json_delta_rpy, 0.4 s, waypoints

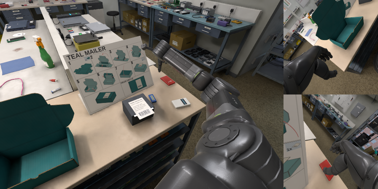R 501 -670 110, 17 -17 -97, 33 -92 22, 68, tips 15 5 124, 21 88 125, 4 88 125, -12 89 121, -26 87 110. L 386 310 153, 0 0 -100, -77 64 0, 48, tips 15 -15 124, 21 -78 125, 4 -78 125, -12 -79 122, -27 -81 109. Base. Head -44 42. Camera 58 -59 551, 52 -52 -68, -70 -72 1

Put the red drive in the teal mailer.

{"right": {"position": {"x": -28.4, "y": -21.4, "z": -10.7}, "rotation": {"roll": 8.6, "pitch": 7.3, "yaw": -26.0}, "grip": 0.70, "thumb": {"thumb_x": -0.1, "thumb_y": 0.3, "thumb_z": 0.0}, "index": {"index_x": 0.1, "index_y": 0.3, "index_z": 0.0}, "middle": {"middle_x": 0.0, "middle_y": -0.2, "middle_z": 0.0}, "ring": {"ring_x": 0.0, "ring_y": -0.2, "ring_z": 0.0}, "little": {"little_x": -0.9, "little_y": 3.6, "little_z": -1.4}}, "left": {"position": {"x": 0.2, "y": 0.0, "z": 0.0}, "grip": 0.49, "thumb": {"thumb_x": 0.1, "thumb_y": 0.4, "thumb_z": -0.4}, "index": {"index_x": 0.4, "index_y": 0.3, "index_z": -0.1}, "middle": {"middle_x": 0.0, "middle_y": -0.6, "middle_z": -0.1}, "ring": {"ring_x": 0.0, "ring_y": -0.1, "ring_z": 0.4}, "little": {"little_x": 0.2, "little_y": 0.5, "little_z": -0.1}}}
